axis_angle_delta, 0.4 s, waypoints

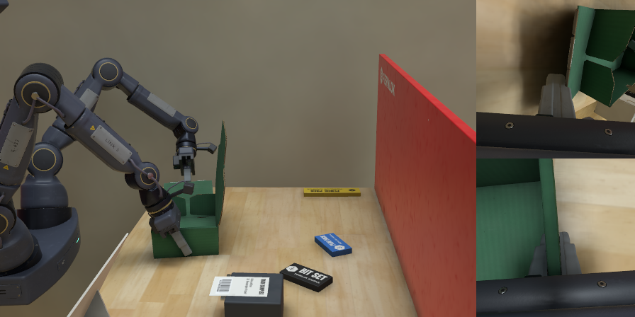R 520 -152 21, 43 3 -90, 6 -100 0, 9. L 496 228 50, 5 -72 -69, 4 -69 72, 0. Base. Camera 665 -1451 649, 0 96 -29, 100 -1 -4

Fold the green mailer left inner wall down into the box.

right position: 0.0 0.0 -0.3; rotation: 0.25 -0.60 0.76 0.7; gripper: 0.0
left position: 0.4 -5.0 4.7; rotation: 0.79 0.14 0.60 0.2; gripper: 6.5
base: 0.0 0.0 0.0
